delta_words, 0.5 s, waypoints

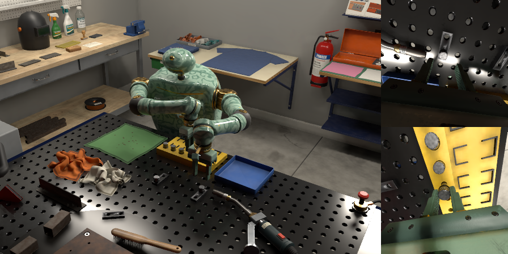R 7 942 1582, 0 100 0, 56 1 83, 25. L 54 930 1345, -1 100 0, -83 -1 56, 50. Base. Camera 1026, 0 47 88, 100 -1 0

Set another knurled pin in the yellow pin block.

R down 7 tipaway 1 close 13 L down 1 away 1 ccw 1 B500501500
